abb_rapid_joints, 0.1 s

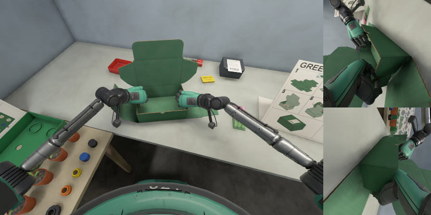R joints 27 39 -47 93 72 -28 -97, 538 -94 34, 76 9 -64, -13 99 -1, 0, tips 15 35 122, 20 47 123, 2 48 124, -13 49 121, -28 49 109. L joints 19 35 -34 104 40 -46 -60, 520 127 52, 62 16 -77, -17 98 7, 0, tips 18 -37 106, 19 -51 108, 7 -45 63, -10 -42 56, -22 -42 51. Torso joints 303. Base. Head 1 51. Camera 103 2 569, 58 1 -81, 2 -100 0
T_ROB_R: MoveAbsJ [27.1,39.5,-46.9,92.6,72.0,-27.9,-96.7], vmax, fine, tool0;
T_ROB_R: g_MoveTo 0.0;
T_ROB_R: Set_thumb [14.8,35.4,122.5];
T_ROB_R: Set_index [19.9,47.4,123.4];
T_ROB_R: Set_middle [2.0,48.3,124.4];
T_ROB_R: Set_ring [-12.6,49.2,121.4];
T_ROB_R: Set_little [-27.8,48.9,109.2];
T_ROB_L: MoveAbsJ [18.9,35.3,-34.1,103.7,40.0,-46.2,-60.5], vmax, fine, tool0;
T_ROB_L: g_MoveTo 0.0;
T_ROB_L: Set_thumb [17.9,-36.6,106.0];
T_ROB_L: Set_index [19.5,-50.5,107.5];
T_ROB_L: Set_middle [6.9,-45.1,62.7];
T_ROB_L: Set_ring [-10.4,-42.4,55.7];
T_ROB_L: Set_little [-22.2,-41.9,50.6];
Set_torso [303.5];
Set_base [0.0,0.0,0.0];
Set_head [1.4,50.7];

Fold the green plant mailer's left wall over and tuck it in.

T_ROB_R: MoveAbsJ [26.4,39.6,-46.8,92.2,73.9,-26.4,-99.4], vmax, fine, tool0;
T_ROB_R: Set_thumb [19.1,63.7,109.3];
T_ROB_R: Set_index [19.5,33.4,116.2];
T_ROB_R: Set_middle [4.6,39.7,119.1];
T_ROB_R: Set_ring [-11.8,45.2,119.4];
T_ROB_R: Set_little [-27.1,47.7,108.7];
T_ROB_L: MoveAbsJ [19.2,35.1,-34.3,102.9,40.2,-46.4,-60.7], vmax, fine, tool0;
T_ROB_L: Set_thumb [17.9,-40.2,104.0];
T_ROB_L: Set_index [20.0,-46.0,105.0];
T_ROB_L: Set_middle [6.9,-44.3,63.2];
T_ROB_L: Set_ring [-10.6,-42.6,55.6];
T_ROB_L: Set_little [-21.7,-41.9,50.9];
